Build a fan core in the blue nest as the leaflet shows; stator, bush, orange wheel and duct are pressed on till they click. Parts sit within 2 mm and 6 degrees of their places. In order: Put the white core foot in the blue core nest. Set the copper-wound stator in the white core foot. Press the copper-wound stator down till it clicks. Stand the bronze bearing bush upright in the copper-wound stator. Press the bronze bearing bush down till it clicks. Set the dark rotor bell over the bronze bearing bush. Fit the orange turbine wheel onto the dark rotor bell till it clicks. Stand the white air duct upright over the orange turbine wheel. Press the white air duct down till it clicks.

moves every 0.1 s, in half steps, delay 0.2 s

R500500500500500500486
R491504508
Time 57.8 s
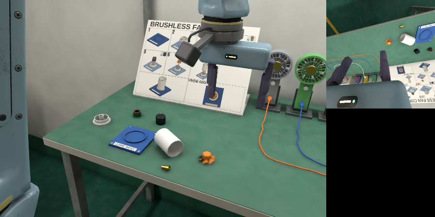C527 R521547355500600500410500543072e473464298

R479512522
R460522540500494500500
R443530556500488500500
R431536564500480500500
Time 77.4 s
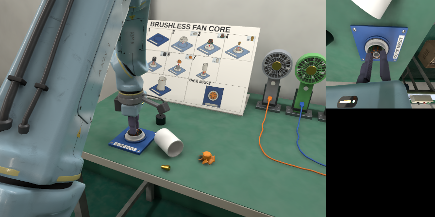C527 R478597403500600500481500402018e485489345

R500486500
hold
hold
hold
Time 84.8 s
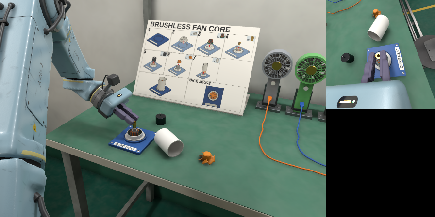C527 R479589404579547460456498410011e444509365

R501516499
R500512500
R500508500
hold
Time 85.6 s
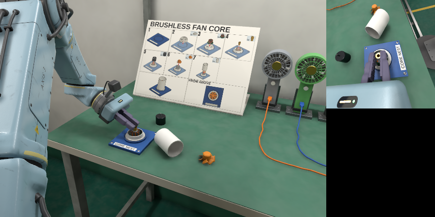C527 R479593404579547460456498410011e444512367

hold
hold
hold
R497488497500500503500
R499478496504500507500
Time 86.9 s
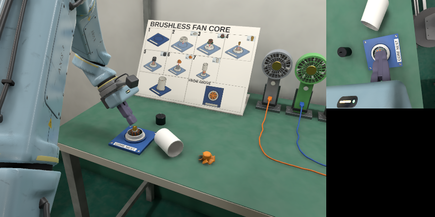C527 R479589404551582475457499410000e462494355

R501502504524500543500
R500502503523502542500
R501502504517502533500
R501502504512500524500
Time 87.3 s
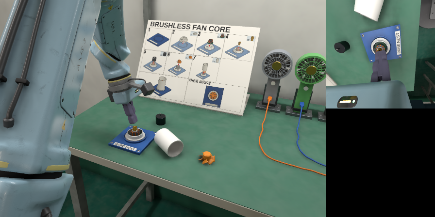C527 R478589405522597489457500410000e475488348

R500502506509500516500
R501502501507500510500
R500502500503500506500
hold
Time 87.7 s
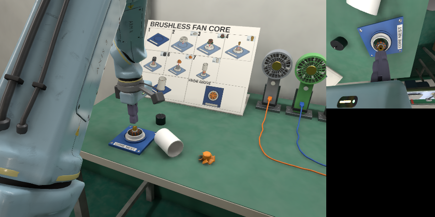C527 R478590406502600499456500410000e485487343

hold
hold
hold
R500510500
R500520500
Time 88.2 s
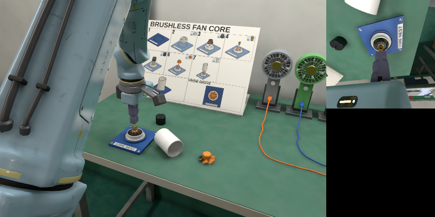C527 R478590406500600500456500410000e486487343

R500520500
R500514500
R500516500
R500522500
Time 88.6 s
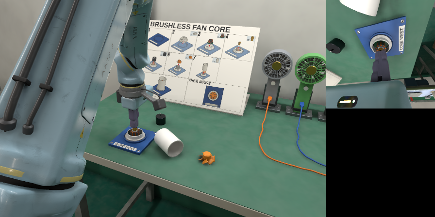C527 R478593406500600500456500410000e487489345

R500530500
R500534500
R500536500
R500534500
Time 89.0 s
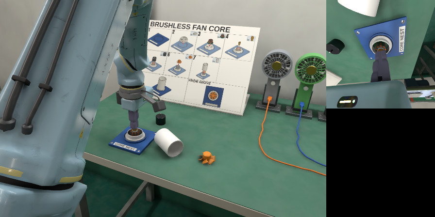C527 R478594406500600501456501410000e487489345

R500524500
R500512500
R500500500
R500490500
R500488500
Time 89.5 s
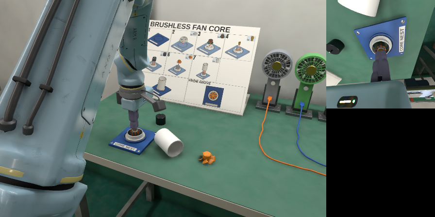C527 R478594406500600500456500410000e487489345

R500492500
hold
hold
R507492507
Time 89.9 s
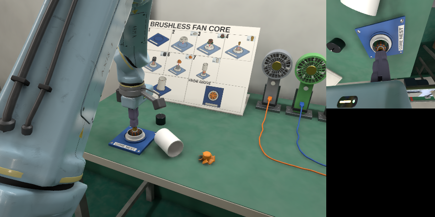C527 R478592406500600500456500410000e486488344

R515486516
R529486531
R541490547500500500540
R548498554500500500540
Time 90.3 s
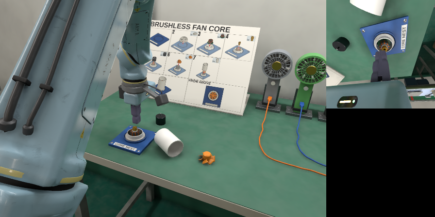C527 R481590408500600500456500410000e487489344

R548502554500500500540
R540506542500500500540
R529508531500500500540
R518510519500500500540
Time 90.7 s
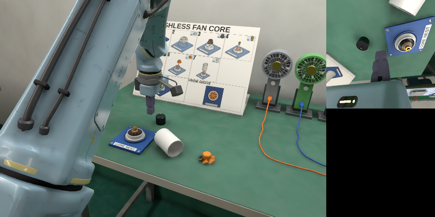C527 R490589420500600500456500410000e491495350

R510512510500500500539
R504512504
R501508501
R500504500
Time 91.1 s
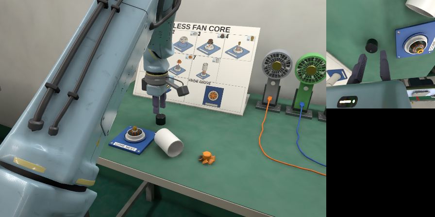C527 R494592424499600500456500410040e494500353

R499502499
hold
hold
hold
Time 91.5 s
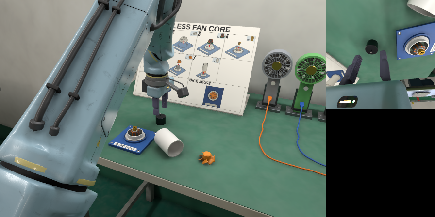C527 R494593424500600500456500410045e494501353

R501514501
R501528504
R503532506
R503526506
R503518506
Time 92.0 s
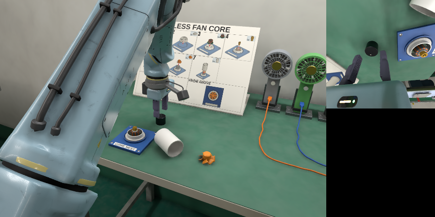C527 R494596424500600500456500410045e494502355

R501514504
hold
hold
R500500500501500499484
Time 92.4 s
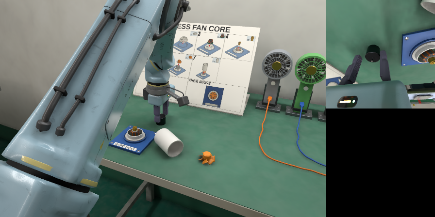C527 R494600425500600500456500410045e495505357

R500500500
hold
hold
R500500500499500501497
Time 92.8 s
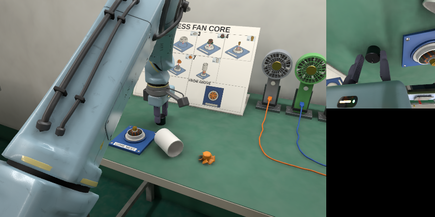C527 R494600425500600501456501410035e495505357

hold
R500500500500500500497
hold
hold
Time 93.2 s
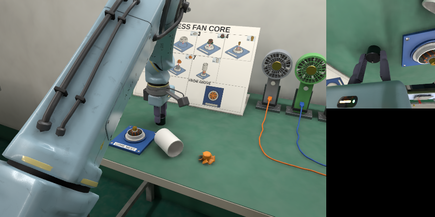C527 R494600425500600500456500410031e495505357

R497486497
R493470493
R485464481
R477466469
R465468456
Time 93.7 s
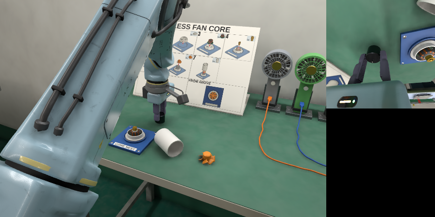C527 R494597425500600500456500410031e494503355

R455470446
R451474439
R451476439
R459484450
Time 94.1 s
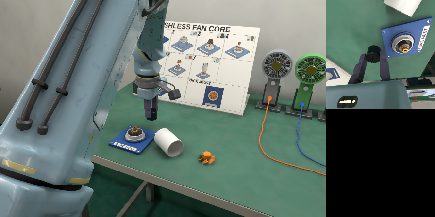C527 R487590415500600500456500410031e490493348

R470492465
R482502478
R489508488
R495510494
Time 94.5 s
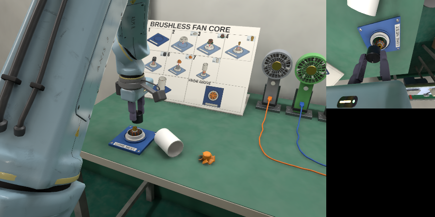C527 R478587404500600500456500410031e485485340

R499508499
hold
hold
hold
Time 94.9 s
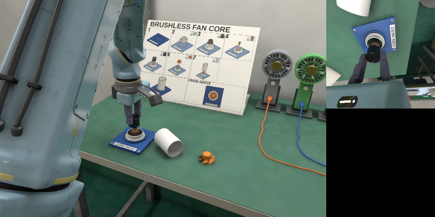C527 R477588402500600500456500410031e485485340

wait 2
R501504499
R501508499
R501512499
R500514500
R500518500
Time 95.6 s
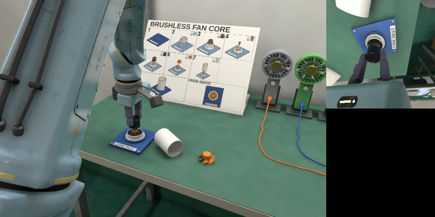C527 R477589402500600500456500410031e485485341

R500520500
R500520500
R500520500
R500516500
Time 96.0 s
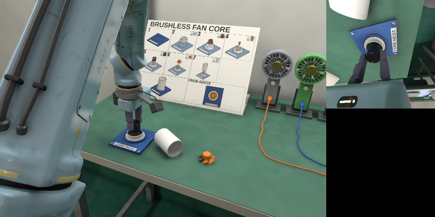C527 R477593402500600500456500410031e486487343

R500508500
hold
hold
R500502500500500500510
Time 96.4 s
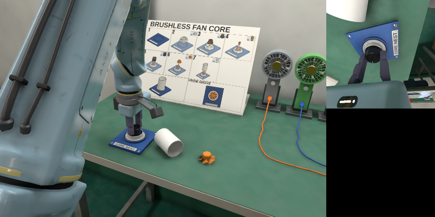C527 R477596402500600500456500410031e486488344

hold
hold
hold
hold
hold
